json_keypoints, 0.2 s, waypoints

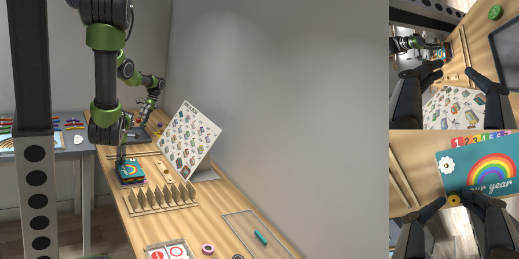R 227 184 871, 1 -1 -100, -10 -100 1, 30, tips 0 -24 145, 12 23 147, -12 23 147. L 399 434 950, -52 -69 -50, 24 45 -86, 40, tips 0 29 146, 12 -28 147, -12 -28 147. Base. Camera -83 -1160 1629, 41 82 -39, 91 -40 12
{"right": {"points": [226.0, 186.0, 991.4, 229.0, 209.4, 871.1, 224.1, 159.5, 871.7], "thumb": [0.0, -24.0, 145.3], "index": [11.5, 22.9, 146.7], "middle": [-11.5, 23.4, 146.9]}, "left": {"points": [462.0, 516.7, 1010.3, 406.6, 447.6, 923.9, 392.2, 420.6, 975.6], "thumb": [0.0, 29.2, 145.8], "index": [11.5, -28.0, 146.6], "middle": [-11.5, -28.1, 146.5]}, "base": [0.0, 0.0, 0.000]}

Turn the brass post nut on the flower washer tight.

{"right": {"points": [224.6, 185.7, 991.8, 216.2, 208.6, 871.7, 234.8, 162.4, 871.9], "thumb": [0.0, -23.9, 146.1], "middle": [-11.5, 23.3, 147.0]}, "left": {"points": [462.2, 516.8, 1010.1, 406.8, 447.7, 923.6, 392.4, 420.6, 975.6], "thumb": [0.0, 28.7, 145.7], "index": [11.5, -27.3, 146.5], "middle": [-11.5, -27.5, 146.4]}, "base": [0.0, -0.1, 0.000]}
